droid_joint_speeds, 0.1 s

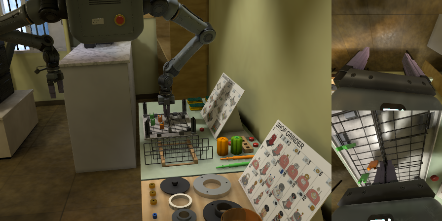R joints 33 59 -97 104 -35 -37 -58, 215 -300 64, 0 1 -100, -9 -100 0, 8. L joints 45 73 -80 131 -71 -31 36, 250 310 251, 0 0 -100, 96 -28 0, 94. Torso joints 616. Base. Camera -1559 19 742, 93 -16 -34, -19 -98 -4

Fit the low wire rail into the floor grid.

[-0.03, -0.05, -0.01, -0.10, 0.06, 0.03, -0.05, 1.00, 0.00, 0.00, 0.00, 0.00, 0.00, 0.00, 0.00, 0.00, 0.000, 0.000, 0.000, 0.00]
